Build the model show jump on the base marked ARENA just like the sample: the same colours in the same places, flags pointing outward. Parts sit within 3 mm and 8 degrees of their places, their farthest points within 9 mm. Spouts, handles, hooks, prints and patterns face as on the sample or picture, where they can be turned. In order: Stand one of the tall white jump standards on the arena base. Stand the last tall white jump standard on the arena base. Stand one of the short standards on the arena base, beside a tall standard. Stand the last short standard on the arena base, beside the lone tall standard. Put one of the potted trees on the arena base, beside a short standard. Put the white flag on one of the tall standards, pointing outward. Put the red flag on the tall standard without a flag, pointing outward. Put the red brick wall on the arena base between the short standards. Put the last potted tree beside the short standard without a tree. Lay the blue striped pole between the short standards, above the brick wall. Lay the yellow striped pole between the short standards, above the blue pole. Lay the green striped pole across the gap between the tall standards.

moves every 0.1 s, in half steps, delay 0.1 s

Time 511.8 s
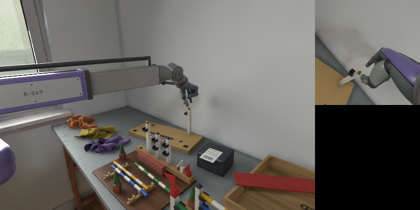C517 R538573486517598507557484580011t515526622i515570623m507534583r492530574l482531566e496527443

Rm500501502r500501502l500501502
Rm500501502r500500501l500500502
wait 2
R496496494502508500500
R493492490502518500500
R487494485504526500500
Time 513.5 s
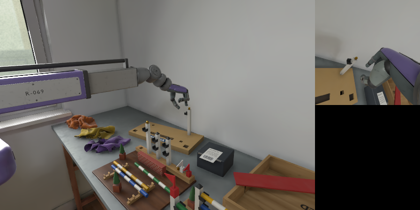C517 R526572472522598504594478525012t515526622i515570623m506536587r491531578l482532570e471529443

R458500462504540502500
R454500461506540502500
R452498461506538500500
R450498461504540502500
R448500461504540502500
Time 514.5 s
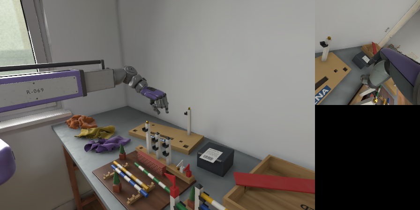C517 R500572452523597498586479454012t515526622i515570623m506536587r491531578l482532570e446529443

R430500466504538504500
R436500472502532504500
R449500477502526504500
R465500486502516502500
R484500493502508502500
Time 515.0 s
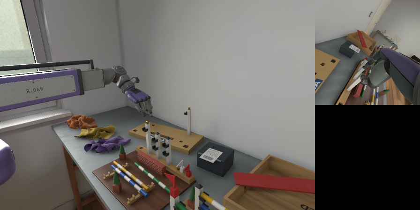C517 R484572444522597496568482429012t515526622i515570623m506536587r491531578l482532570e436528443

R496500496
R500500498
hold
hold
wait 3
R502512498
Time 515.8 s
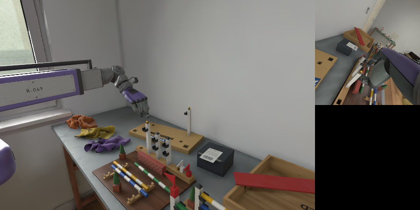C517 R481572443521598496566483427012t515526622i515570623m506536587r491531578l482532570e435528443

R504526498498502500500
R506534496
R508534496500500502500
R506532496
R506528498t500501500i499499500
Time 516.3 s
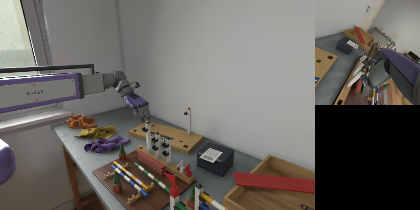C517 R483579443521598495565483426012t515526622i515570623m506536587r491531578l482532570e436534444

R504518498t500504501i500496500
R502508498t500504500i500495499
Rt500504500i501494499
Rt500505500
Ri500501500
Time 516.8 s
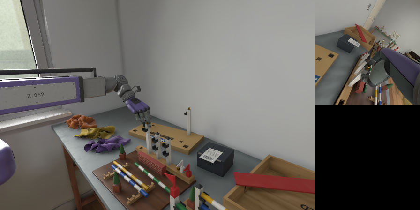C517 R483584443520598495566483426006t515529622i515565622m506536587r491531578l482532570e437537443

Rt500504500
Rt500505500
hold
Rt500504500
Rt500505500i500506501
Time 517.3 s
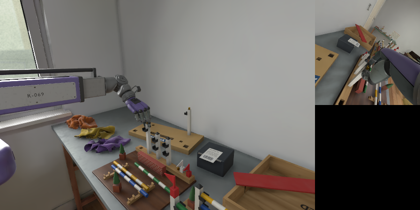C517 R483584443520598495566483426000t515536622i515565622m506536587r491531578l482532570e437537443

Rt500501499i500505500
Rt501507497i501496499m500500499r500500499l501500500
R500496498t501513495i501486498m500498496r500499496l501499497
R500482498t499502500i499499500m500501500r499500500l500500501
R500466498t500502499i500502500m500500501l500501501
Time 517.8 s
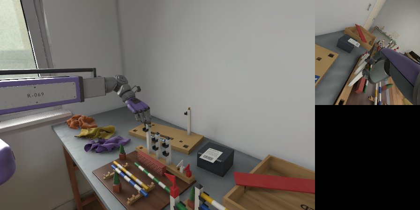C517 R483583443520598495566483426000t516540621i516566622m506536586r491531577l482532569e437537443

R500454498t501508496i501496499m500499497r500500498l501500499
R500452500t502514493i502487497m500498496r501499496l502499496
R500466498m500498496l502499496
R500482498t501514495i502486497m500498496r500499496l502500496
Rm500498496r500499496l501500496
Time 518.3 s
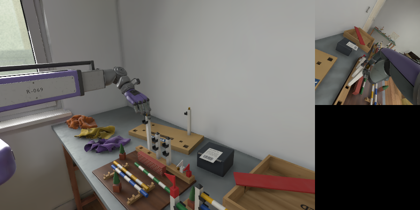C517 R483574443520598495566483426000t516541620i516566622m506535584r492530575l483531566e437529443

Rm500498496r500499496
Rm500499496r500499496l501499496
Rm500499496r500499496l501500496
R502498502
R509498514500492500500m500499496r500499496l500500498
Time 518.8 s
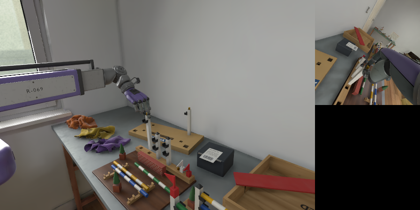C517 R483573443520598495566483426000t515541621i516566623m506534580r492529570l484530560e437528443

R518498527500482500500m501499496r500500496l500500498
R526498543500472500500
R533498556500466500500t502514494m500499496r500500497
R534498564500462500500m500499496r500500497
R530498564502462500500
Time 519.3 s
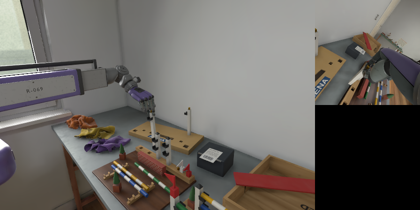C517 R489573452520598498578483440000t515541621i516566623m507534576r492528566l483531557e439528447

R526498567502460500500m500499496
R522498567502460500500
R518498567502460500500
R514498567502460500500
R512498567502460500500
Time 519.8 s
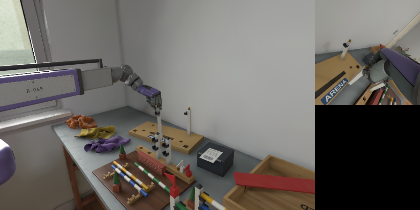C517 R495573470519598505594483470000t515541621i516566623m507532571r492528564l483531556e443528452

R510498568502458500500
R506498566502460500500
R502498566502460500500
R498498564502460502500
R493496560502460502500
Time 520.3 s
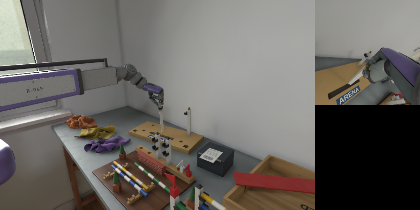C517 R497573489515598511598484506000t515541621i516566623m507532571r492528564l483531556e447528458

R491496561502460500500
R489498561502460500500
R485498557502460502500
R483498555502460502500
R481496553502460500500
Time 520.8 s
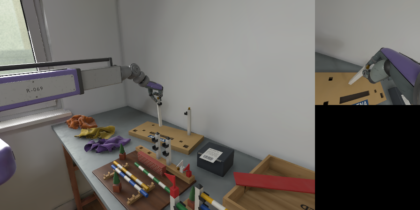C517 R495573506509598516590485540000t515541621i516566623m507532571r492528564l483531556e451528463

R479498551500458500500
R475500547500458502500
R474502541502462502500
R478510533502468502500
R481518525502474502500
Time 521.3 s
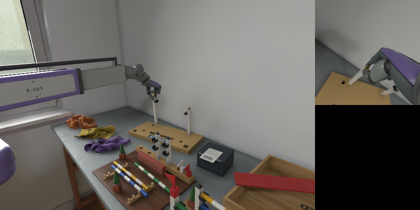C517 R489574519503598518570485570000t515541621i516566623m507532571r492528564l483531556e455528468

R487516513502482502500
R492506502
R498500498
hold
hold
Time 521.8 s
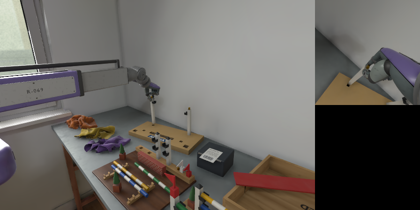C517 R486577523500598519560485578000t515541621i516566623m507532571r492528564l483531556e457531470

hold
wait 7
R500500496496500502500
R500504496492502504500
hold
hold
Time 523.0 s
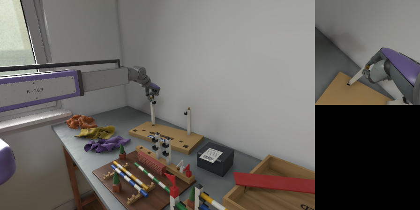C517 R486577523498599516561489578000t515541621i516566623m507532571r492528564l483531556e457531471

hold
hold
R500498498
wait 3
R500500498
R500504498t503513495m500500499
R500508498
R500508498
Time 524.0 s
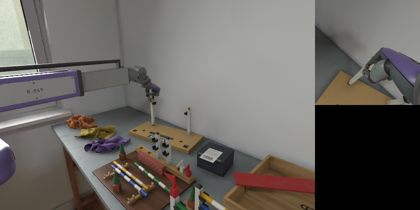C517 R486578523498599515562489578000t516541621i516566623m507532570r492528564l483531556e457531471

R500508498
R500510498
R498510498
R500508498
R500506498
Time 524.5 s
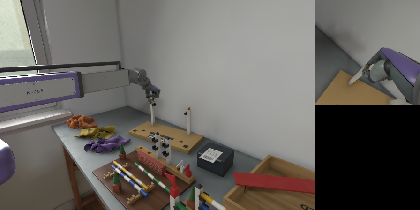C517 R486581523498599516562489578000t517542621i516566623m507533570r492528564l483531556e457533471

R500506498
hold
hold
R500512498t502515493i502483496
R500518498500498500500t502519491i503479494
R500522496500496500500
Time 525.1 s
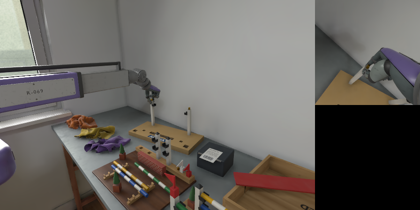C517 R486582523498599516562489578000t517542621i516566623m507533570r492528564l483531556e457534471

R502522496500494500500t502519491i503478494
R500520498
R500518498500498500500
R500512498500498500500
R500512498
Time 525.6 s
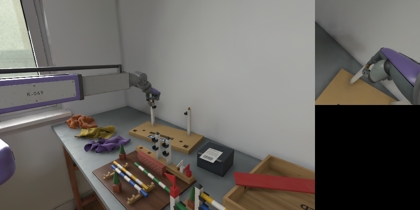C517 R486585523498599516559488580000t517543621i516567623m507533570r492528564l483531556e458537471

Ri503477493
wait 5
R500514500
hold
R500512498t501517492
R500508498500500500500
hold
R500506500
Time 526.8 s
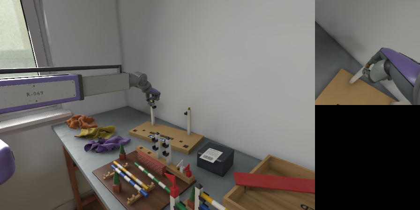C517 R486585523498599517558487580000t517543621i516567623m507533570r492528564l483531556e458538470

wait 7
R500506500
R500502500
R500500500t500513494i502482495
R500500500t500505498i500494499r500500499
Rt500500499i500501500r500500499
Rt501500500r499500500
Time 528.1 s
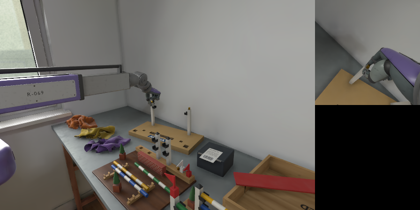C517 R486585523498599517558487580000t516542621i516566622m507533570r492528564l483531556e458537470

Rt501500500i501501500r499500500
Rt500499500r500500499
Rt500498500i500501500r500500499
Ri500501500
R500494498
R500480496t500494500i500504500m500500503r500500503l500500502
R500462492t499490500i499504500m500499507r500501506l500500505
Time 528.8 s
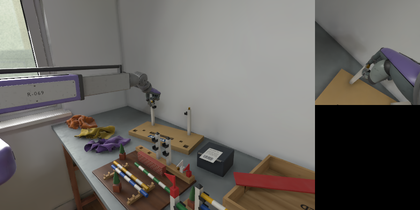C517 R486585523498599517558488580000t516539621i516570623m507532570r492528565l483531556e458537470

R499452490t499488501m500501511l499501510
R499450490t499491501i499501500m500502511l499500507
R500464492i499499500m500502506r499502505
R500480496m500501503r499502506l500500505
Rt500499500i500498500m499501503r499502505
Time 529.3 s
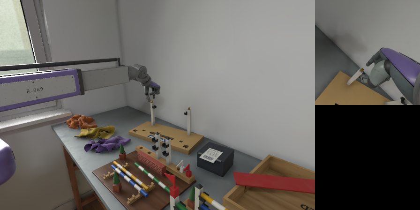C517 R486575522498599517558488580012t515527622i515574623m507534582r492529572l482531565e458529469

R500496498i500497500
Rm500501503r500500502l500501502
Rm500501502r500500501
Rm500502502l500501502
hold
hold
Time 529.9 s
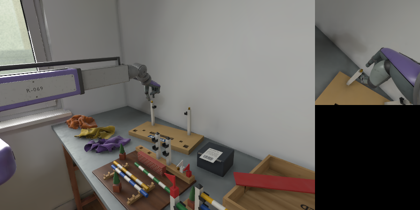C517 R486574522498599517558488580012t515526622i515570623m506536586r491531578l482532570e458528469

R505498482500492498500
R510498465502484498500
R515498443502476496500
R518498427502468496500
R519498415504462494500
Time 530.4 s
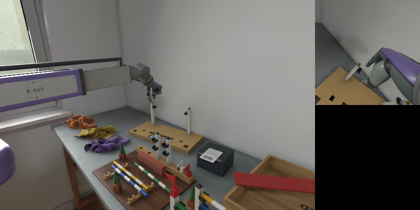C517 R488574513498599517547486587013t515526622i515570623m506536587r491531578l482532570e462528462

R521498409504462494500
R521496405502462494500
R518498401502460494500
R520498397502460494500
R520498395502462494500
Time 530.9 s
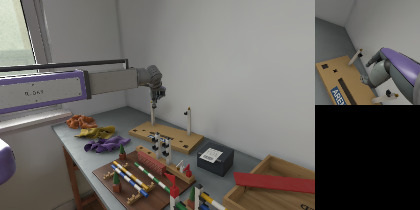C517 R493574489498598519513481597013t515526622i515570623m506536587r491531578l482532570e473529439

R520498395500462494500
R518500395500462494500
R520500395500462494500
R520500395498464496500
R520498393498466496500
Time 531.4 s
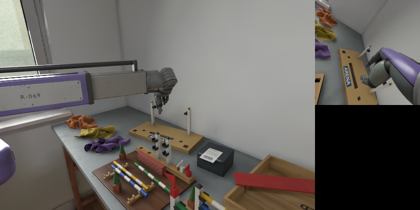C517 R498574462498598520478480596013t515526622i515570623m506536587r491531578l482532570e485529417

R522498395498466496500
R522500395498466496500
R522502397498466496500
R522508399498464498500
R523516405498464498500
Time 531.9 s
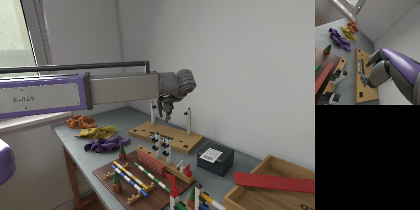C517 R504574435496598519449481584013t515526622i515570623m506536587r491531578l482532570e498529397

R520524419496470500500
R515526437496478500500
R508520463496486500500
R503510482498492500500
hold
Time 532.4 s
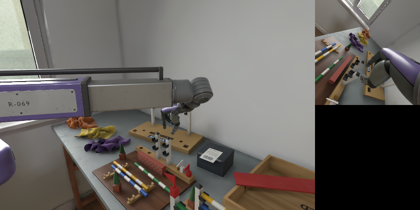C517 R507579418493598517433482572013t515526622i515570623m506536587r491531578l482532570e508533387

hold
hold
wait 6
R498500500
hold
hold
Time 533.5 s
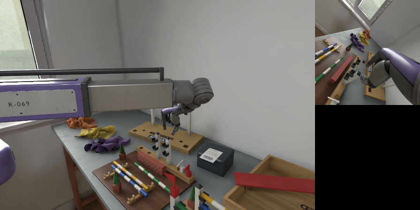C517 R507580418493598517432483571013t515526622i515570623m506536587r491531578l482532570e508534386

R498498500
hold
R498500500
R498512500
R498526500
R498534500
R498536500498500500500
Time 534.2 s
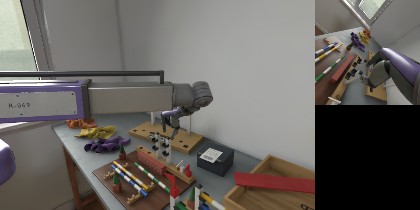C517 R507584418492598517432483571013t515526622i515570623m506536587r491531578l482532570e508536387

R498532500
R498528500t500501500
R500518500t500504500i500497500
R500508500
Rt500504500i500496500
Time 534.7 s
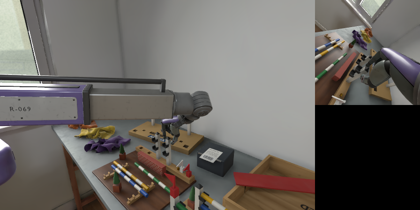C517 R507591419492598516432483572010t515528622i515569623m506536587r491531578l482532570e508543387

Rt500504500i501496500
Rt500504500i501496499
Rt500504500i501496499
Rt500504500i500498500
Rt499504500i499502500
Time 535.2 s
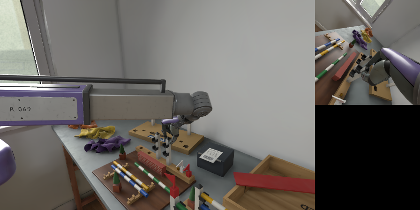C517 R507591419492598516432483572001t515533622i516563622m506536587r491531578l482532570e508543387

hold
Rt500502499i500501500
Rt501507497i501493499m500499497r500499497l501500498
Rt502513494i502487497m500498496r500499496l502499496
R498496498t502514494i502486497m500498496r500499496
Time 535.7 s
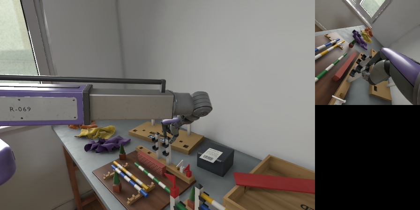C517 R507591419492598516432483572000t515537621i516564622m506536585r491531577l482532569e508543387

R498482498t502515494i502486496m500498496r500499496l502500496
R498464500m500498496r500499496l502500496
R498454500i502486496m500499496r500499496
R498454498t502515494m501499496r500499496l501499496
R500466498m501499496r500499496l500499496
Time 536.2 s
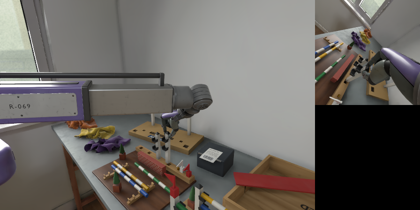C517 R507584418492598516432483572000t515537621i516562622m506533579r491530572l484531563e508538387

R500482500m500499496r500499496
R498492500m500499496r500499496l500500498
R498496500m500499496r500499496
hold
Rm500500497r500500496l500501499
R498498502500502502500
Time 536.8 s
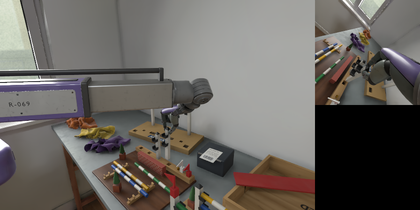C517 R507580418492598516432483572000t515537621i516562622m507532573r492528567l483530558e508534387

R501498514500508502500
R502498530500516500500m500500498r500501497
R505498548500526498500
R507498560500532498500
R510498564500536500500
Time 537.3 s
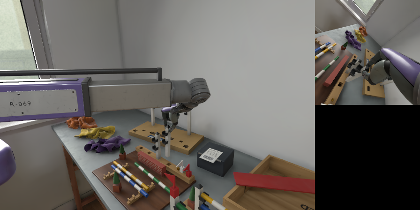C517 R508580425494598516441483579000t515537621i516562622m507532570r492529565l483531556e506534390

R512498565500538500500
R513498561500538498500
R513498559500538498500
R515498555500540500500
R517498555500540500500
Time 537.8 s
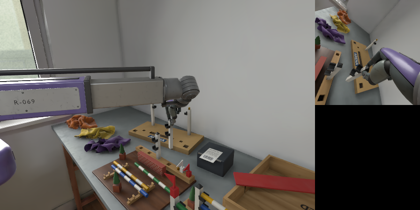C517 R511580441499599516470484594000t515538621i516562622m507532570r492529564l483531556e500534400

R517498551500538498500
R517498547500538498500
R518496543500538498500
R518498541500538498500
R518498537500540498500
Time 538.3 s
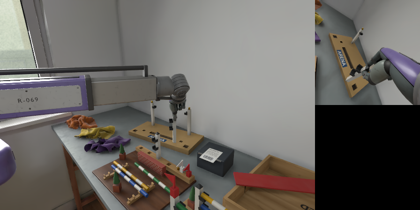C517 R517580455504599515504485599000t515538621i516562622m507532570r492529564l483531556e494533409

R516498535498538498500
R516496531498538498500
R516498529498540498500
R513500523498538498500
R513502521500536498500
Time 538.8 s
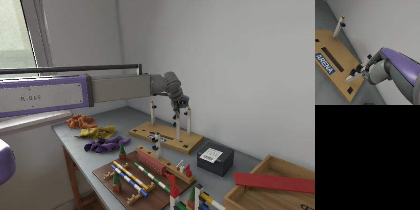C517 R522581464509599510538487592000t515538621i516562622m507532570r492529564l483531556e488533419

R511510515500532498500
R507516510500526498500
R504514504500516498500
R502508502
R500502498500502500500
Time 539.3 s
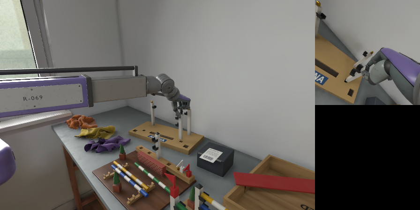C517 R524584467512599507560487579000t515538621i516562622m507532570r492529564l483531556e483536426

hold
R498498498
hold
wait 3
R500504498
R500510498
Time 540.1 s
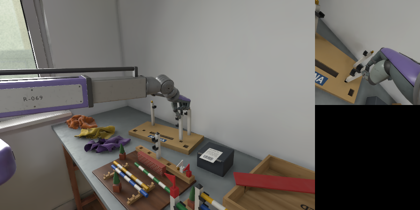C517 R524584468512599507561487579000t515538621i516562622m507532570r492529564l483531556e483536426

R500508498498498500500
R500504500
R500504500500500500500
R498508498
R498510498
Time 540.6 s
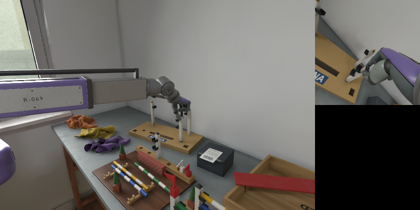C517 R525587468512599506560488579000t515538621i516562622m507532570r492529564l483531556e484538427

R500510498
R500510498
R500508498
hold
hold
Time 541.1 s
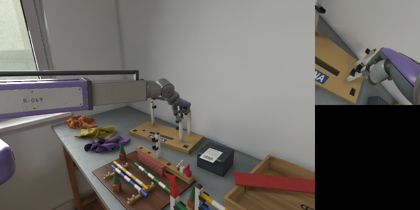C517 R525588467512599507560487579000t515538621i516563622m507532570r492529564l483531556e484540427

hold
R498506500
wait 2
R500504498
hold
R500506498t503517493i503483495
R500512498t503520491i503479493
R500520498t503521491i503478493
R498524498i504478493
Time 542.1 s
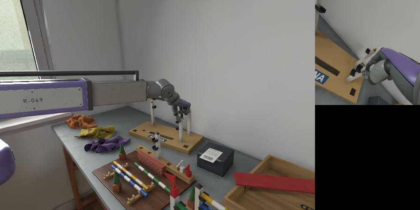C517 R525589467512599507560487579000t515538621i516563622m507532570r492529564l483531556e484540427

R498524500500502500500
R500520500
R500516500
hold
hold
